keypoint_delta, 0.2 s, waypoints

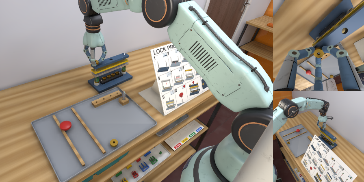R -152 461 747, 0 100 1, 87 0 -49, 23, tips 0 -20 146, 18 9 147, -16 9 146. Base. Camera 612, 6 64 77, 100 -9 0

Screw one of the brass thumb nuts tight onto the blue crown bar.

R500499499515501492490500506t500513494i481493491m515491492 B500500500
